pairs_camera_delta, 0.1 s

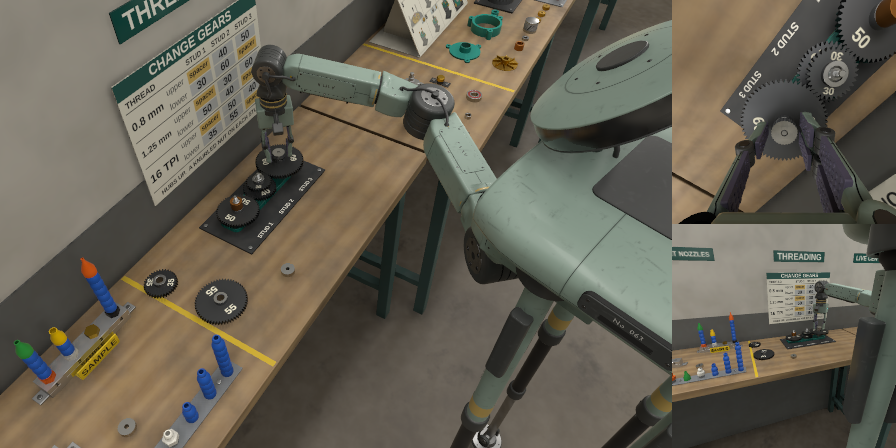R -145 -186 1386, 0 66 76, -98 14 -12, 39. Base. Camera 1015, 0 -65 -76

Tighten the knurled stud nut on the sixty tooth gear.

position x=+0 y=+0 z=+0 rotation rx=+0.0 ry=-18.0 rz=-20.8 | base forward=+0 left=+0 turn_left=+0.0
